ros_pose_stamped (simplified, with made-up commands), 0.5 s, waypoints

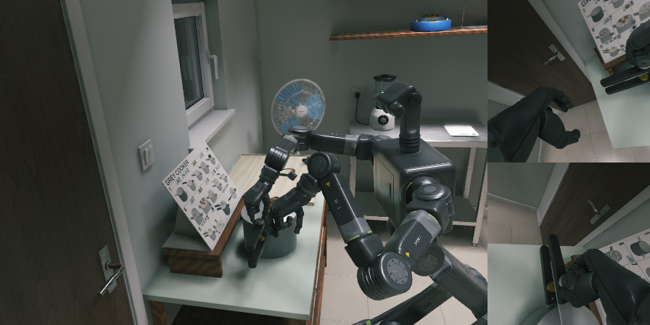R 531 23 203, -1 0 -100, 82 57 -1, 12, tips 14 28 124, 16 65 125, 7 44 67, -10 40 60, -21 40 54. L 459 261 303, -1 0 -100, -100 -3 1, 44, tips 15 -17 124, 24 -76 125, 6 -77 126, -10 -41 66, -21 -39 60. Base. Camera 546 1216 911, 2 -93 -38, -100 1 -7
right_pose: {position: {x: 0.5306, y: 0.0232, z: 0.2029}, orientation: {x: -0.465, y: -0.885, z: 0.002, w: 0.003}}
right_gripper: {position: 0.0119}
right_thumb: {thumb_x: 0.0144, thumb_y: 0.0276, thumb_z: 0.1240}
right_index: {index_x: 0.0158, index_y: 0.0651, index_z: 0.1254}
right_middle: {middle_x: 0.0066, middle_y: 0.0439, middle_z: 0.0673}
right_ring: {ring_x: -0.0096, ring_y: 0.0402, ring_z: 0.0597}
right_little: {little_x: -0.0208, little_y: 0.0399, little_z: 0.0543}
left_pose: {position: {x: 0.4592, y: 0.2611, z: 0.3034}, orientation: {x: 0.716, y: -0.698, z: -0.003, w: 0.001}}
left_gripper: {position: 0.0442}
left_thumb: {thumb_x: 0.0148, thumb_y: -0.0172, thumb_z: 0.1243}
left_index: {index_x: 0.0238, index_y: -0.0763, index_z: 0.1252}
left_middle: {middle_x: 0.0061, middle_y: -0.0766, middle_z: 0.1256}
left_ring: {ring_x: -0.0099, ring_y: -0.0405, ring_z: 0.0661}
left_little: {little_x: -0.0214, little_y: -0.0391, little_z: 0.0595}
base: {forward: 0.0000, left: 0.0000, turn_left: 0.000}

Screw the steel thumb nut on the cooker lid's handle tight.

right_pose: {position: {x: 0.5327, y: 0.0230, z: 0.2016}, orientation: {x: -0.867, y: -0.498, z: 0.002, w: 0.002}}
right_gripper: {position: 0.0000}
right_thumb: {thumb_x: 0.0166, thumb_y: 0.0308, thumb_z: 0.1232}
right_index: {index_x: 0.0152, index_y: 0.0630, index_z: 0.1241}
right_middle: {middle_x: 0.0066, middle_y: 0.0441, middle_z: 0.0666}
right_ring: {ring_x: -0.0105, ring_y: 0.0418, ring_z: 0.0595}
right_little: {little_x: -0.0212, little_y: 0.0407, little_z: 0.0530}
left_pose: {position: {x: 0.4594, y: 0.2614, z: 0.3037}, orientation: {x: 0.716, y: -0.698, z: -0.004, w: 0.000}}
left_gripper: {position: 0.0439}
left_thumb: {thumb_x: 0.0149, thumb_y: -0.0176, thumb_z: 0.1243}
left_index: {index_x: 0.0238, index_y: -0.0759, index_z: 0.1251}
left_middle: {middle_x: 0.0061, middle_y: -0.0760, middle_z: 0.1256}
left_ring: {ring_x: -0.0099, ring_y: -0.0405, ring_z: 0.0664}
left_little: {little_x: -0.0215, little_y: -0.0391, little_z: 0.0599}
base: {forward: 0.0000, left: 0.0001, turn_left: 0.000}
